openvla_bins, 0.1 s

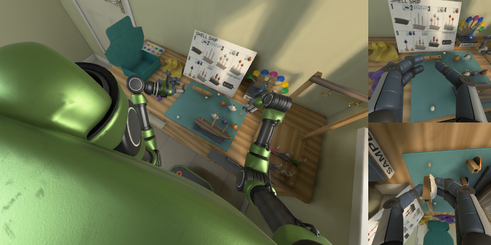R 374 -96 782, -22 19 96, -54 80 -28, 18, tips 0 -18 144, 12 17 147, -12 17 147. L -17 -201 693, 61 -38 70, 73 61 -30, 21, tips 0 20 145, 12 -19 147, -12 -18 147. Base. Camera 1555, 0 -44 -90

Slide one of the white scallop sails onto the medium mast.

128 124 121 128 128 128 6 128 128 128 128 128 128 128 128 128 128 125 121 128 128 128 42 128 128 128 128 128 128 128 128 128 128 128 128
